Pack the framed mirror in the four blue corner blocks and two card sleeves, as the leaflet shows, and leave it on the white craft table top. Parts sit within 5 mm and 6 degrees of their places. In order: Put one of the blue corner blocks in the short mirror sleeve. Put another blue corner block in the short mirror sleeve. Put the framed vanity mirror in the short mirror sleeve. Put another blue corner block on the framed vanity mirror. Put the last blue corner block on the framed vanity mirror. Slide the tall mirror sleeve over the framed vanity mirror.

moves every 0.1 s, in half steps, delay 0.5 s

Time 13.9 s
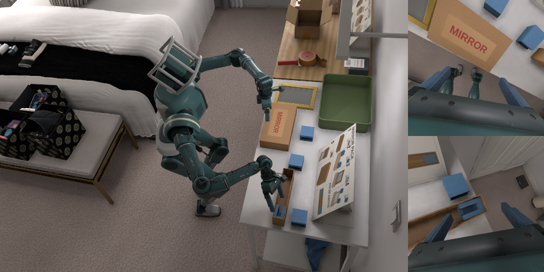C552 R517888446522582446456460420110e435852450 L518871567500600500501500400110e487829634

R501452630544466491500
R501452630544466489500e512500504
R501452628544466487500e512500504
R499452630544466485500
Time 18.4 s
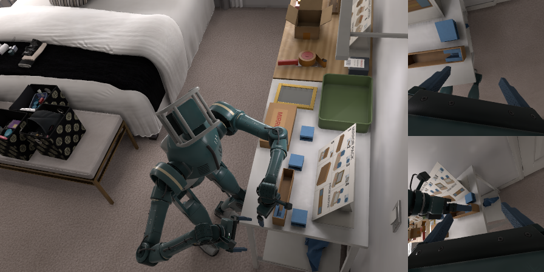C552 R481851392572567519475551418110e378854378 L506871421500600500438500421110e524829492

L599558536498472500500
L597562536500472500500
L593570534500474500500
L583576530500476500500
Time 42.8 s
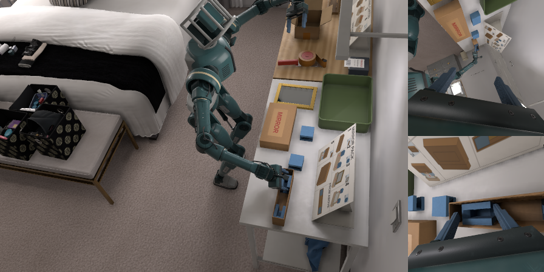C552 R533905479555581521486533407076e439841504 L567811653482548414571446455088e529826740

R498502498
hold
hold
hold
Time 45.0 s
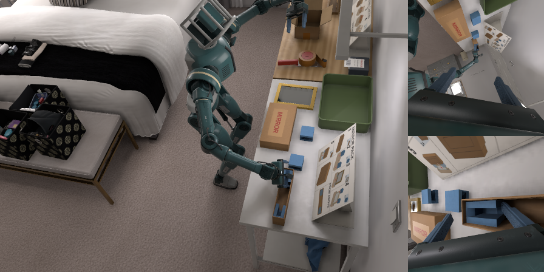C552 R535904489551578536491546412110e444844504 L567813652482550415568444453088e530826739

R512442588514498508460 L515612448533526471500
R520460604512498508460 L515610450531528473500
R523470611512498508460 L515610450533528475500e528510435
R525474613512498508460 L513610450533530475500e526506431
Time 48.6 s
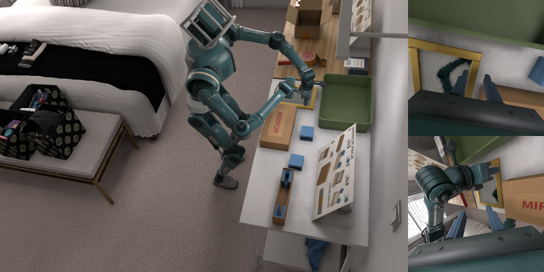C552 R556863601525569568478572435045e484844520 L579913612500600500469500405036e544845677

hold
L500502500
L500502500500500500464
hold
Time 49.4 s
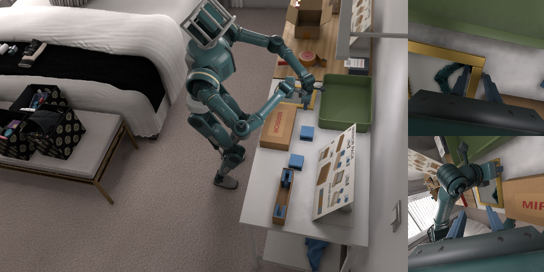C552 R556863601525569568478572435045e484844520 L579921612500600500469500405036e542848675

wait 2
L500484502490500504500
L502466504478500507500
L504456508472500509500
L504456508472500511500
L504456510472500509500
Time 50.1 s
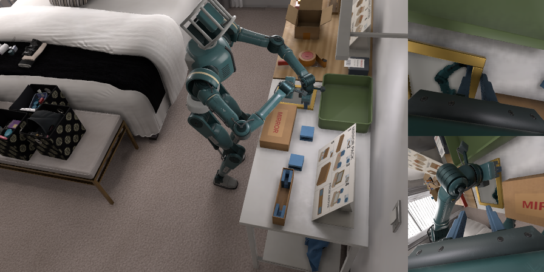C552 R556863601525569568478572435045e485844520 L579921612500600500469500405022e542848675

R500504504 L504456512472500509500
R504516518 L504458516472500509500
R511532534 L506460518474500509500
R519550550500498500500 L508462520474500509500
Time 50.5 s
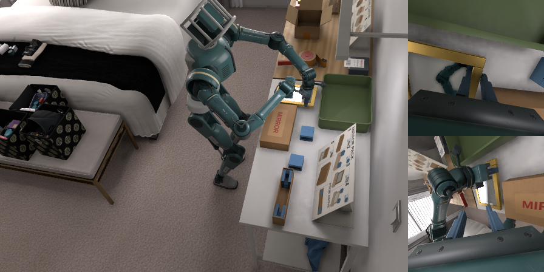C552 R556863601525569568478572435045e484844520 L580915613496599487470486406022e544848683

R520564564 L507462522472500509500
R522570571 L507462524472500509500
R522566567500500500500 L507466524474500509500
R517552552 L507470524476500507500
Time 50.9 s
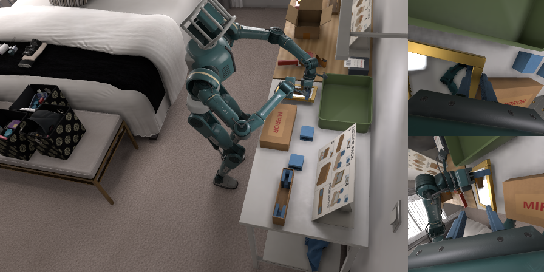C552 R557865602525569568478572435045e485845521 L580906616488593466471464411022e544848696

R511538538500500500500 L507474522480500508500
R506520520500500500500 L506484514486500506500
R502510510 L502490508
hold
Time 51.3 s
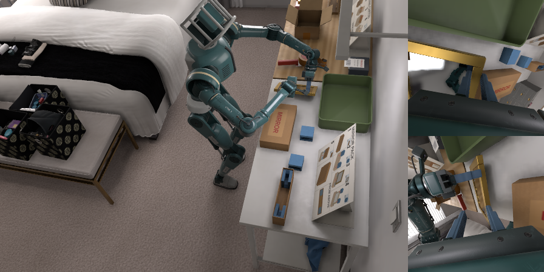C552 R561878615524569568478572434045e492851530 L582898621482583447474444421022e541850706

hold
hold
R502514508502500500500
R504528518
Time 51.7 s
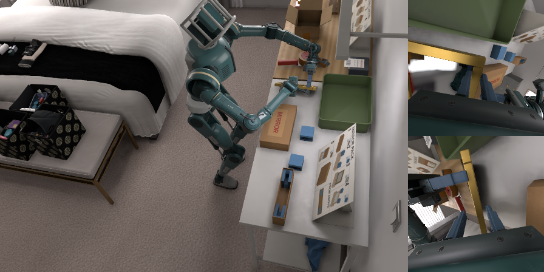C552 R564887624523569568478572434045e496855537 L584893625478572435478431431022e539851711

R505532524502500500500
R507526524
R507524524
R507522522
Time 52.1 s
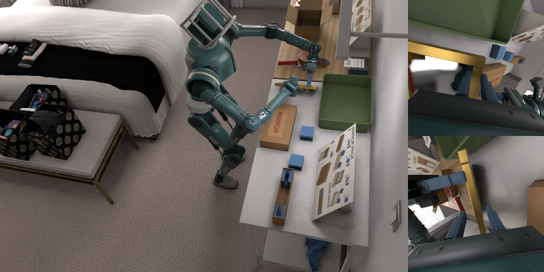C552 R565888625523569569478572435045e496856538 L584893626478572434478431431022e539851711

R504514514
hold
R500500500
R500500500500500500460
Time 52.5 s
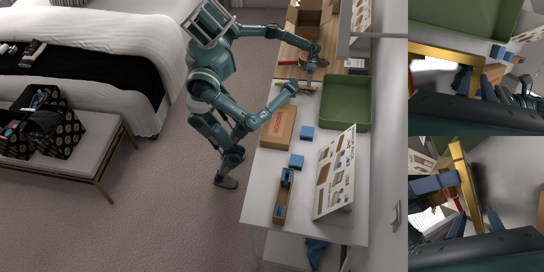C552 R566894630523568569478573435045e497859542 L584893626478572434478431431022e539851711

R500500500500500500460
R500498500500500500460
hold
hold
hold
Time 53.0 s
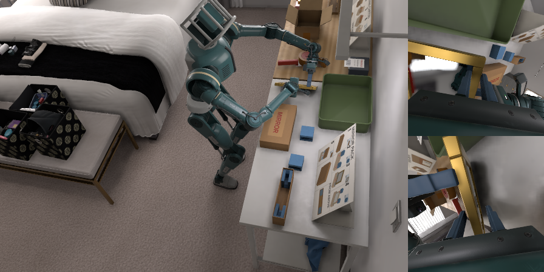C552 R567897632523568569478573435045e498860545 L584893626478572434478431431022e539851711

hold
hold
L500498502498500500512
hold
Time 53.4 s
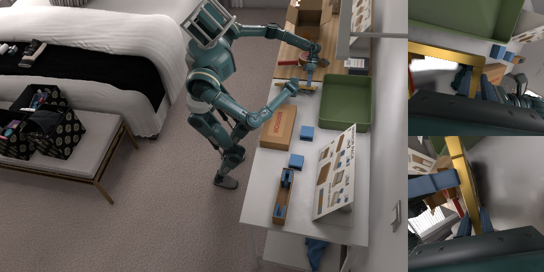C552 R567896633523568569478573435018e498860545 L583893625478572435478431431022e539851711

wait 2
L502494508
L507476522
L511454538
L509436550498500500500
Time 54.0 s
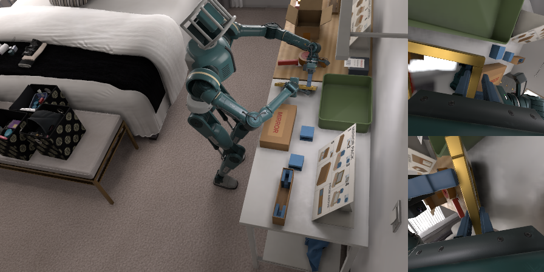C552 R567897632523568570478573436018e498860545 L584892626478572434478431432032e539851711

R500486500 L501420552492500500500
R500462500498502502500 L487408548484502500500
R498434490498510510500 L473398541480502500500
R493416472495522522500 L465396535478500497500
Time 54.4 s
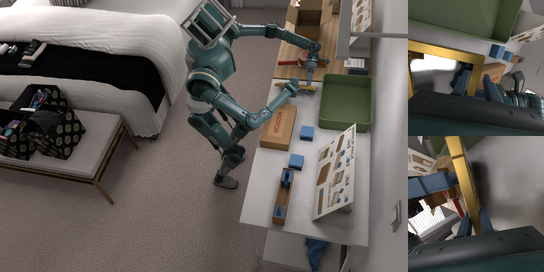C552 R567897632523568570478573436018e498860545 L584890628478572434478430432034e539850713

R489418450491532532500 L461396531478500497500
R486428436489534532500 L459398527478500499500
R484436424489534530500 L457396527476500499500
R482442418489534528500 L455396527476500499500
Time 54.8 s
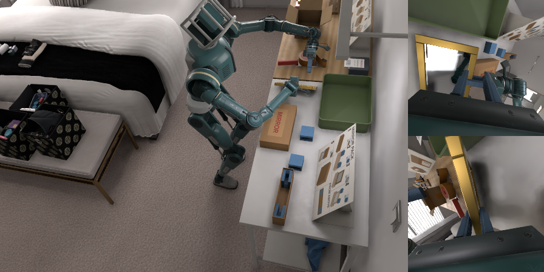C552 R567894632522570568477572434018e499858544 L584873639478568430477426436034e537845723

R480448414489534526500e481450458 L461410525480500500500e473478537
R478454411489534524500e477454457 L472432519484500500500
R478458409487534522500e473462459 L482456512490500500500
R480462410488532520500e471464461 L490478504496500500500
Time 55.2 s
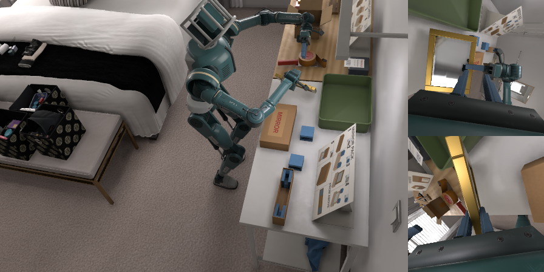C552 R564878623520579558449558437018e501846539 L576850646480556419476417449034e531841734

R480464406490530518500 L496490502
R478468405490530518500
R476468403488532516500
R478470403488530514500
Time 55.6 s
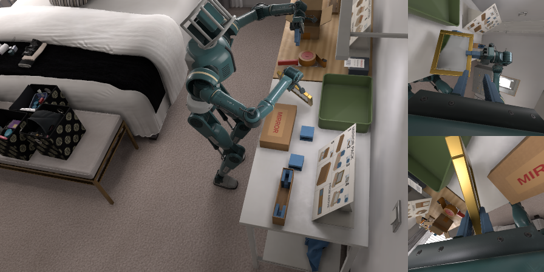C552 R560867604516588545423540449018e497835530 L568831651481543412475411462034e525837743

R478472403490528512500
R476474405490528512500
R476476403488528510500
R478478403488526508500
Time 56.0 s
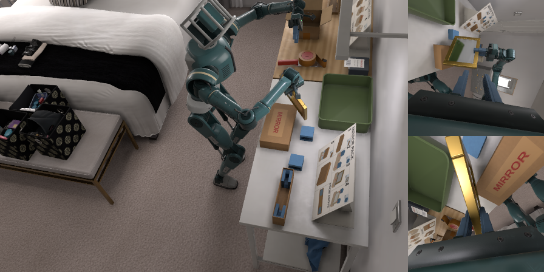C552 R555860584511594533409523467018e491828522 L567828652481542411475410463034e524836743

R478478403490526508500
R476480405490526508500
R476482405488524506500
R478482405490522506500
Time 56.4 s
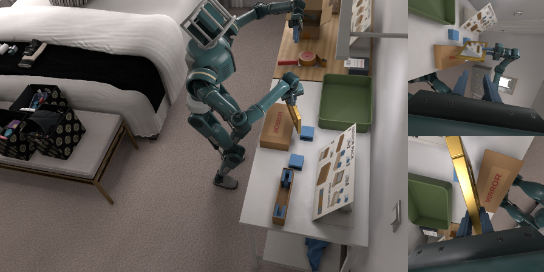C552 R550854563508597522401511487018e483823516 L567828652481541411475410463034e524837743

R478484405490520506500
R478486403490520504500
R476490405492518504500
R476492405494514502500
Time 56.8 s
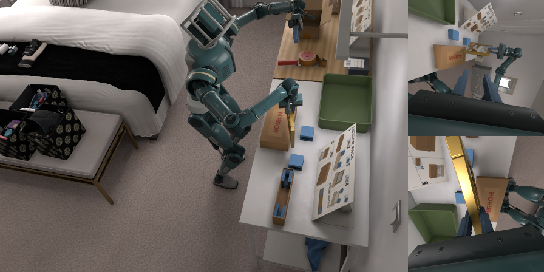C552 R545850542505599512400504506018e476820511 L567828652481542411475410463034e524837743

R478494405494510502500
R478494405
R478498407498502500500
R478504407
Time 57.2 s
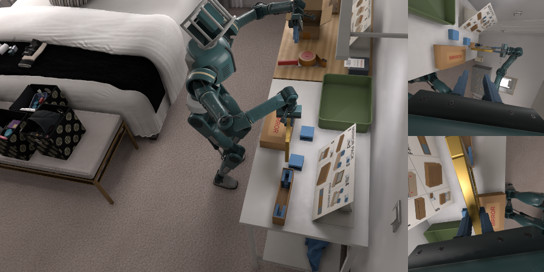C552 R540847521502600503402501522018e469818508 L567828652481542411475410463034e524837743

R480510410
R480514410
R480522414
R480534418
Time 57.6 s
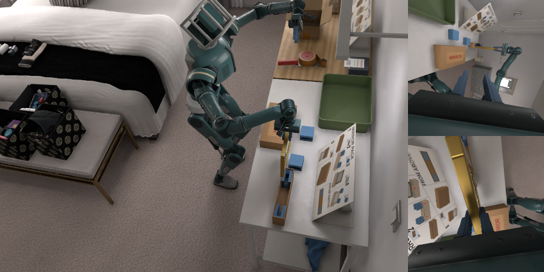C552 R535847499500600500404501530018e465818506 L567828652481542411475410463034e524837743

R486542434
R491546456500500502500
R496536480
R500520494
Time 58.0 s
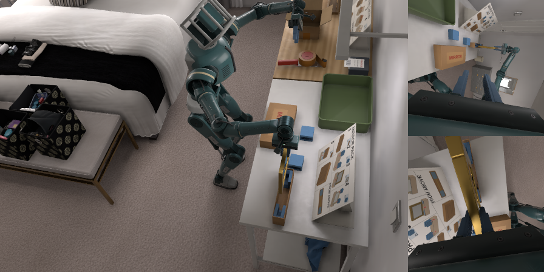C552 R530849479501600499405501530018e463818506 L567828652481542411475410463034e524837743

R500504498
R500498500
hold
hold
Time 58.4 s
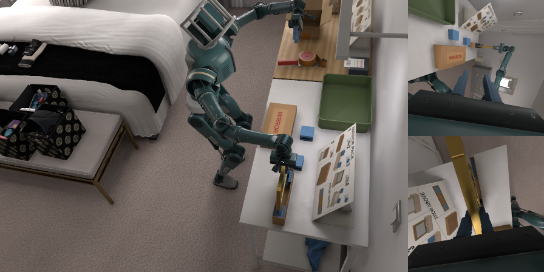C552 R526859464501600500405501530018e466820506 L567828652481542411475410463034e524837743

hold
hold
hold
hold
hold
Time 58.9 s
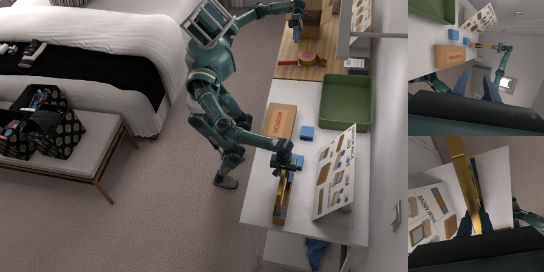C552 R526862463500600499405501530018e467821507 L567828652481542411475410463034e524837743

R498494502
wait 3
R502508502502502498500
R504522504502502496500
R502526502502502496500
R500522502
R498524502
